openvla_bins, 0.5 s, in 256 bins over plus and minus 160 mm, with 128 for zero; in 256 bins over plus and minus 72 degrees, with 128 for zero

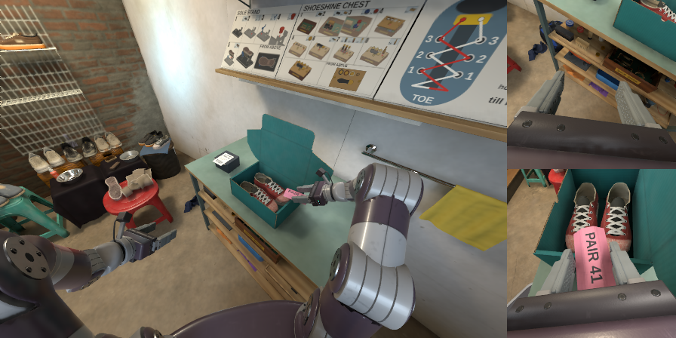R 192 110 738, -69 16 70, 51 -58 63, 53. L -313 211 586, 26 -3 97, 95 21 -25, 77. Base. Camera 709, 0 -77 -64

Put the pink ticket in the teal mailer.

51 85 180 120 151 142 135 128 128 128 128 128 128 209 128 128 128
